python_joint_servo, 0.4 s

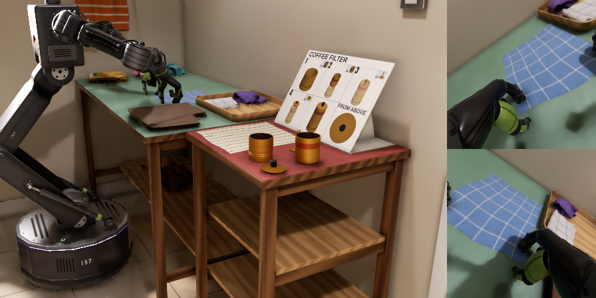R joints 60 54 -81 118 42 -66 74, 439 -168 799, -13 15 -98, 99 1 -13, 38, tips 15 20 124, 24 74 125, 6 73 125, -10 40 66, -22 39 60. L joints 77 34 -102 115 41 -70 97, 438 61 799, -12 -14 -98, -99 -1 12, 38, tips 15 -20 124, 24 -73 125, 7 -73 125, -10 -40 66, -21 -39 59. Torso joints 380. Base. Camera -262 -2078 1243, 43 85 -31, 89 -46 -1
right.servo_j([1.048, 0.948, -1.420, 2.066, 0.736, -1.147, 1.284])
right.gripper.move(0.038)
right.move_thumb(0.015, 0.020, 0.124)
right.move_index(0.024, 0.074, 0.125)
right.move_middle(0.006, 0.073, 0.125)
right.move_ring(-0.010, 0.040, 0.066)
right.move_little(-0.022, 0.039, 0.060)
left.servo_j([1.352, 0.599, -1.789, 2.003, 0.709, -1.217, 1.686])
left.gripper.move(0.038)
left.move_thumb(0.015, -0.020, 0.124)
left.move_index(0.024, -0.073, 0.125)
left.move_middle(0.007, -0.073, 0.125)
left.move_ring(-0.010, -0.040, 0.066)
left.move_little(-0.021, -0.039, 0.059)
torso.move(0.380)
base.move(0.000, 0.000, 0.000)

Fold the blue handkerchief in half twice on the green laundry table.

right.servo_j([1.045, 0.956, -1.422, 2.082, 0.734, -1.154, 1.291])
right.gripper.move(0.039)
right.move_index(0.023, 0.074, 0.125)
right.move_middle(0.006, 0.074, 0.127)
right.move_ring(-0.009, 0.040, 0.066)
right.move_little(-0.021, 0.039, 0.059)
left.servo_j([1.351, 0.602, -1.791, 2.018, 0.707, -1.225, 1.694])
left.gripper.move(0.039)
left.move_thumb(0.015, -0.021, 0.124)
left.move_middle(0.007, -0.074, 0.127)
base.move(-0.041, 0.000, 0.000)
